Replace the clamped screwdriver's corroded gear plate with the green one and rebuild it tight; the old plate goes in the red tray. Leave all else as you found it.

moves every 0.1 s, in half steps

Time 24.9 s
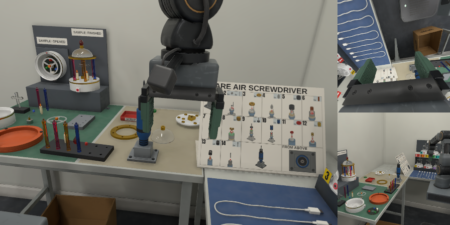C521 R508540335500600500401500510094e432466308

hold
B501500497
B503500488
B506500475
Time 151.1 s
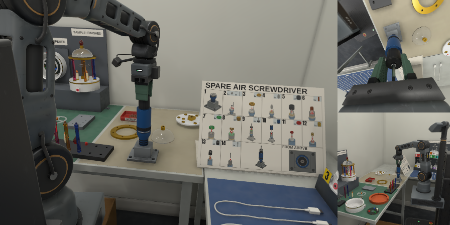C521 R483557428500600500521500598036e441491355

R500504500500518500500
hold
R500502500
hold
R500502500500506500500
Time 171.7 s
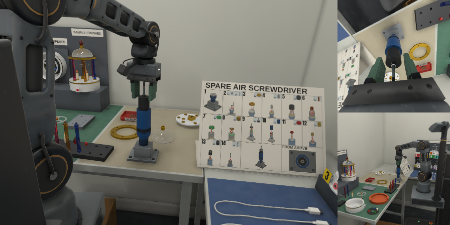C521 R483557428500600500402500519046e441491355

R500500500500384498500
R500500500500384498500
R500500500498384500500
R500500500498384500500
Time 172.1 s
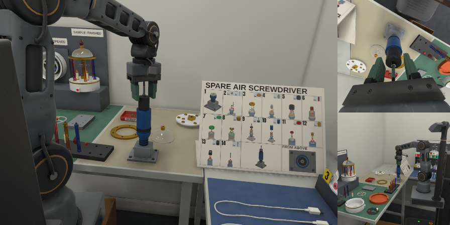C521 R483557428500600500420500440046e441491355

R500500500500386500500
R500500500500384500500
R500498500500384500500
R500500500500386500500
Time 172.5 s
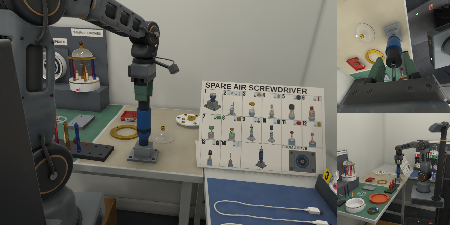C521 R483557428500600500491500400046e441491355

R500500500500386500500
R500500500500384500500
R500500500500392500500
R500500500500430500500
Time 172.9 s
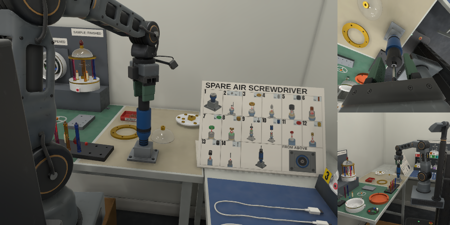C521 R483557428500600500565500424046e441491355

R500500500500472500500
hold
hold
R500500500500502500474
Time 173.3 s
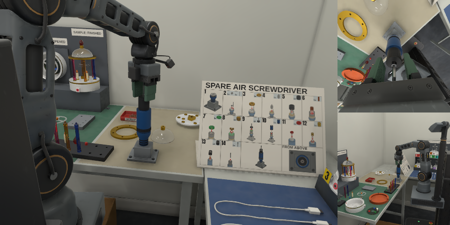C521 R483557428500600500574500433046e441491355

hold
hold
hold
hold
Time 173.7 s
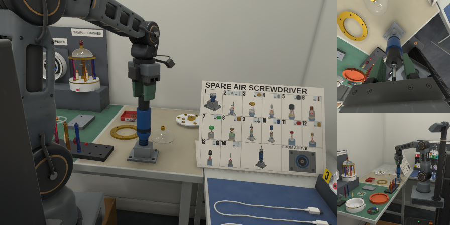C521 R483557428500600500574500433038e441491355

hold
R500500500500506500490
R500500500500542500490
R500500500500582500490
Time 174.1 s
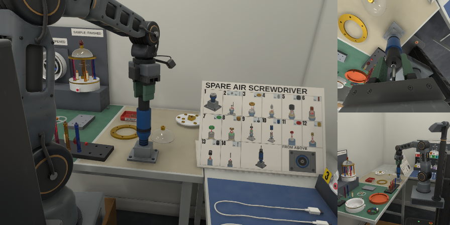C521 R483557428500600500566500425036e441491355

R500500500500604500500
R500500500500608500500
R500500500500608500500
R500500500500608500500
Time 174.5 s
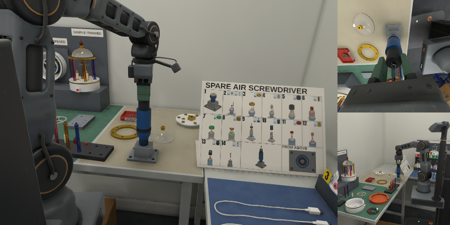C521 R483557428500600500496500400036e441491355

R500500500500608500500
R500500500500608500500
R500500500500608500500
R500500500500608500500
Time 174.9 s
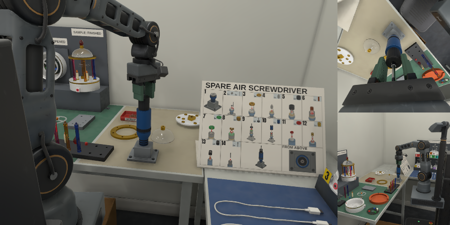C521 R483557428500600500426500432036e441491355

R500500500500606500500
R500500500500608500500
R500500500500608500500
R500500500500608500500
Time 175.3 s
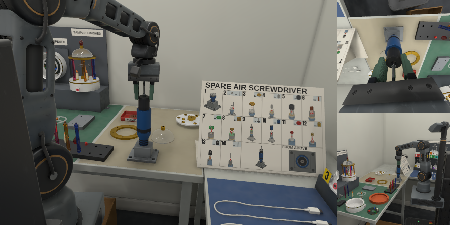C521 R483557428500600500400500503036e441491355

R500500500500608500500
R500500500500608500500
R500500500500608500500
R500500500500608500500
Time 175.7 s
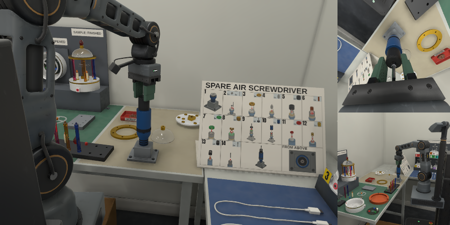C521 R483557428500600500430500572036e441491355

R500500500500610500500
R500500500500608500500
R500500500500608500500
R500500500500608500500
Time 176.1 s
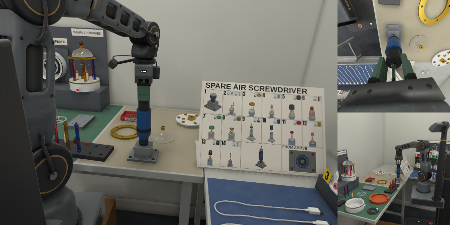C521 R483557428500600500501500600036e441491355

R500500500500608500500
R500500500500608500500
R500500500500608500500
R500500500500608500500
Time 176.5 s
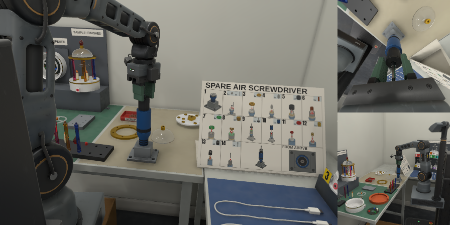C521 R483557428500600500571500570036e441491355

R500500500500608500500
R500500500500608500500
R500500500500608500500
R500500500500602500500
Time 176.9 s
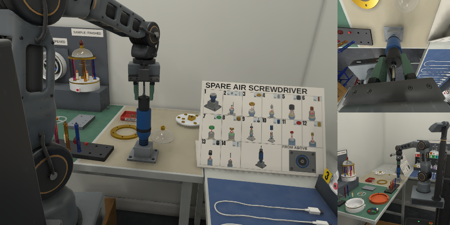C521 R483557428500600500600500501036e441491355

R500500500500568500500
hold
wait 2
R500500500500502500512
hold
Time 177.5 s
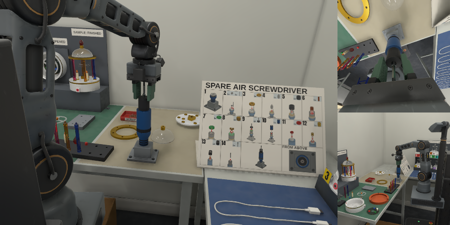C521 R483557428500600500596500473036e441491355

hold
hold
hold
hold
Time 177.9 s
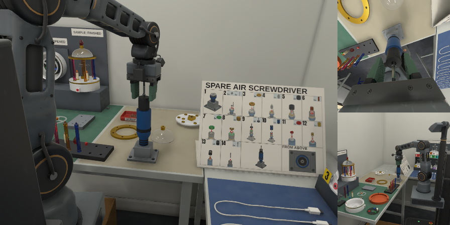C521 R483557428500600500596500472048e441491355

R500492500
R500480500500502500500
R500466502
R498452501500500500500
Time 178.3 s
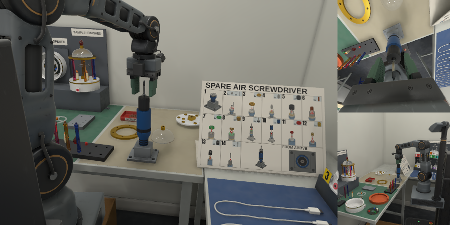C521 R483552428500600500596500471048e441491355

R498452501500490500516
R498466500500472500500
R498478501500450500500
R498482501500430500500
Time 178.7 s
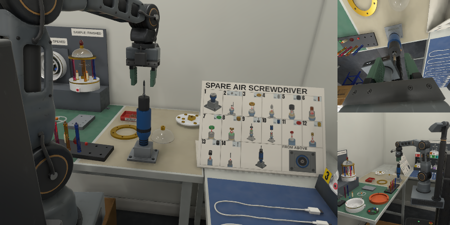C521 R482545428500600500600500496054e440491354

R500482500500418500500
R500484500498412500500
R500484500498410500500
R498484501500410500500
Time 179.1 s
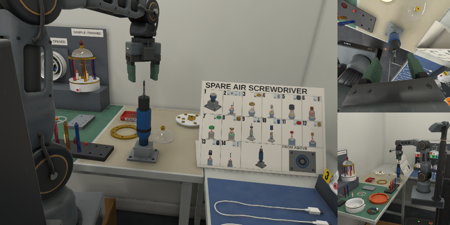C521 R482542428500600500583500556064e440491354

R498482501500412500500
R498482501500416500500
R498480500499434498500
R498478500497458495500
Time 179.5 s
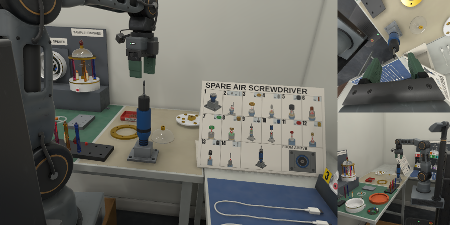C521 R481538428501600500542500591064e440491354

R498484501494478488500
R500500502492492482500
R500522500487498468500
R504542499480500452500
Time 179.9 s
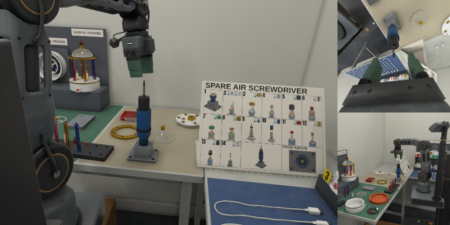C521 R481539428519598492536500593064e439491354

R509556498475500439500
R511562496473500432500
R509568496475500432500
R509578498478500437500
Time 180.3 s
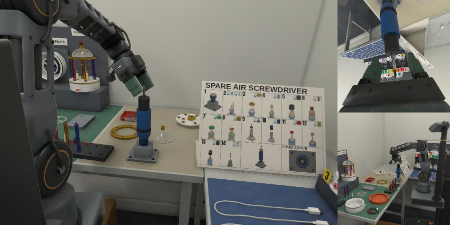C521 R483553428561575476536500593064e439491358

R506584499484500455500
R502586500
R500572498499500496500
R500554498
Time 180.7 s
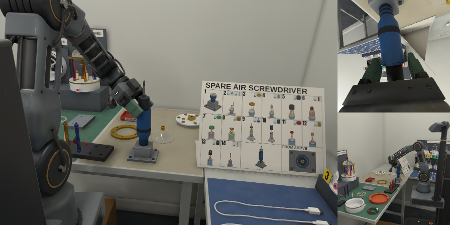C521 R484569427572564472536500593064e439493369

R500532500500500500469
R500514500
R500502500
hold
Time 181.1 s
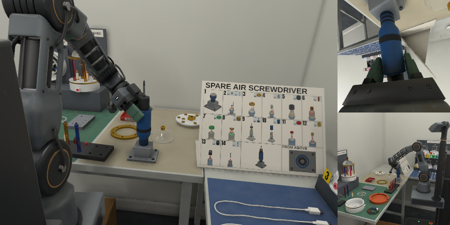C521 R484572427572564472537500593049e439494371

hold
hold
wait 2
R500500500500508500500
R500500498500518500500
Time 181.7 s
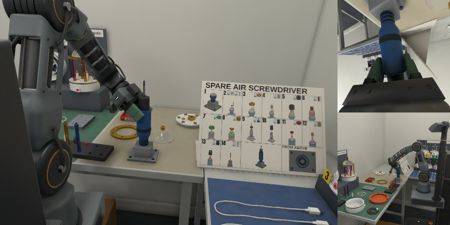C521 R484572427571564470539500592049e440494371

R500500498500536500500
R499500498500550500500
R496500499500560500500
R496500499500564500500
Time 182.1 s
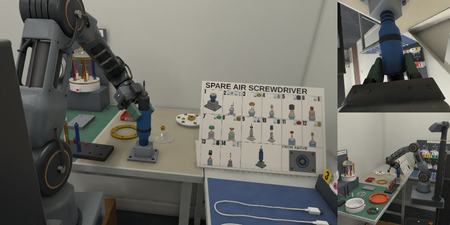C521 R484572427557564449567500575049e442497379

R499500498500562500500
R499500498500560500500
R498500500500552500500
R498500500500538500500
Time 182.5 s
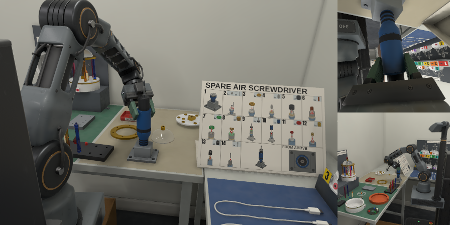C521 R483572426536564432588500547049e446502386

R500500502500522500500
hold
hold
R500500502500506500521
hold
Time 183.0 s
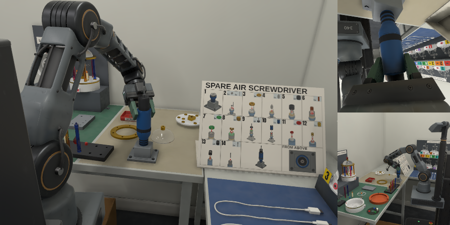C521 R483572426533564431590500543048e447502387

hold
hold
hold
hold
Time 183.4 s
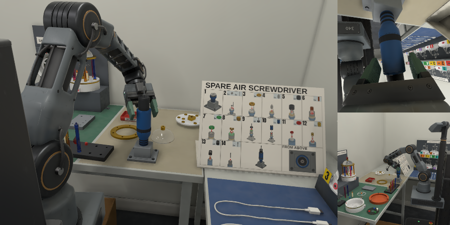C521 R483572427531564430591500541069e448503388

R500500502
R496490509
R492476519
R484460531
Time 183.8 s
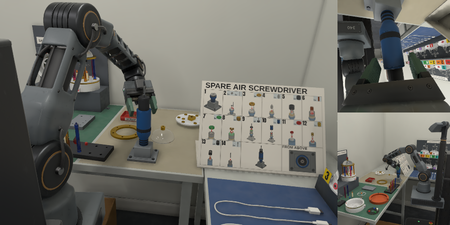C521 R482569429531564430591500541069e448503389

R483452539
R485456536
R490468526
R493484513
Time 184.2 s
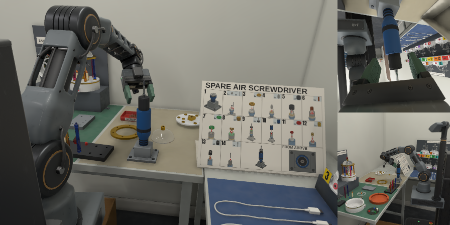C521 R479561436531564430591500541069e446505391

R497494503
hold
hold
R494494515509500504500
R486486534519500508500
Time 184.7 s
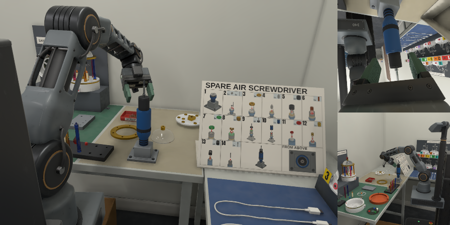C521 R479560437530566431591500541069e446505391

R477474554530500513500
R470470567538500515500
R473472562536500515500
R479478546526500512500
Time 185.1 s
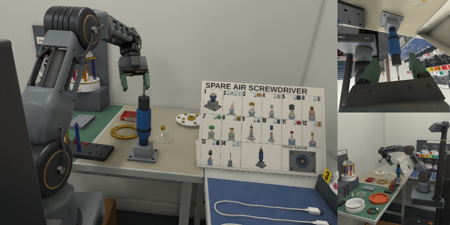C521 R473555449523583449591500541069e446505392

R490488524515500508500
hold
hold
hold
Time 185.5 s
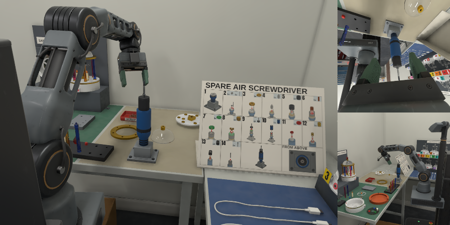C521 R472553452520587455591500541069e446505392

hold
hold
hold
hold
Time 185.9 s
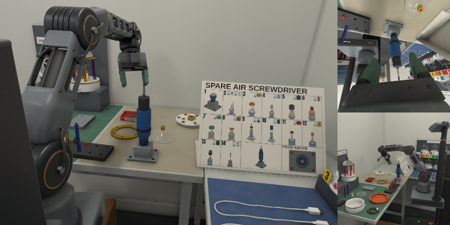C521 R472553452520587455591500541069e446505392

hold
hold
hold
hold
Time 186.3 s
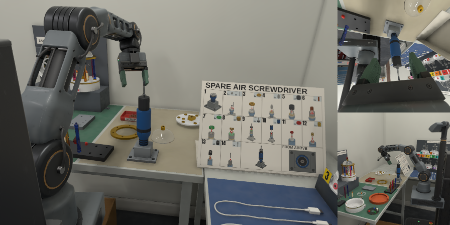C521 R472553452520587454591500541069e446505392

done
